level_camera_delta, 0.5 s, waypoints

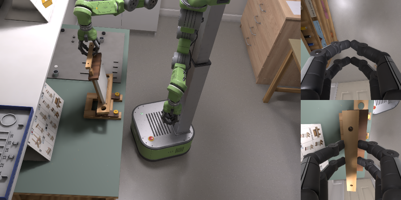R -198 1156 1303, 9 100 0, 100 -9 2, 18, tips 19 -16 145, 18 18 145, -18 17 145, -18 -16 146. L 238 1373 1052, 0 100 0, 98 0 -18, 0, tips 19 5 146, 18 -8 146, -18 -7 146, -18 6 146. Base. Camera 1579, 7 76 65, 100 -10 0

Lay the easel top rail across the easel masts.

R502505500500500500485t500522489i500468483m500468483r500532483 L500500500t500497499i500504499m500503498r500497499 B500500500
